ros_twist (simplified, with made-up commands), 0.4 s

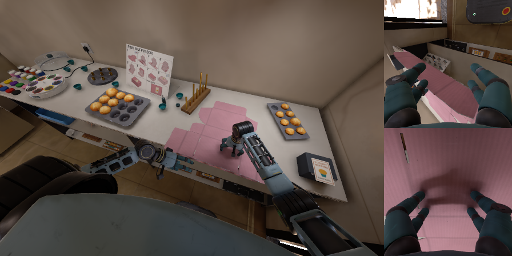R 497 -88 16, 6 0 -100, 2 100 0, 82, tips 18 -49 131, 19 49 131, -19 47 131, -19 -47 131. L 307 130 62, 15 -64 -75, 1 77 -64, 81, tips 18 49 131, 19 -48 131, -19 -48 131, -19 48 131. Base. Head 18 55. Camera 119 24 692, 55 18 -82, 31 -95 0

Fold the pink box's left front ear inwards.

right_twist: {linear: {x: 0.000, y: 0.001, z: 0.000}, angular: {x: 0.00, y: 0.00, z: 0.00}}
right_gripper: {position: 0.079}
right_thumb: {thumb_x: 0.000, thumb_y: 0.000, thumb_z: 0.000}
right_index: {index_x: 0.000, index_y: 0.000, index_z: 0.000}
right_middle: {middle_x: 0.000, middle_y: 0.000, middle_z: 0.000}
right_ring: {ring_x: 0.000, ring_y: 0.000, ring_z: 0.000}
left_twist: {linear: {x: 0.152, y: -0.014, z: 0.033}, angular: {x: -0.01, y: 0.02, z: 0.01}}
left_gripper: {position: 0.081}
left_thumb: {thumb_x: 0.000, thumb_y: 0.000, thumb_z: 0.000}
left_index: {index_x: 0.000, index_y: 0.000, index_z: 0.000}
left_middle: {middle_x: 0.000, middle_y: 0.000, middle_z: 0.000}
left_ring: {ring_x: 0.000, ring_y: 0.000, ring_z: 0.000}
cmd_vel: {linear: {x: 0.000, y: 0.000}, angular: {z: 0.000}}
head: {pan: 0.00, tilt: 0.00}
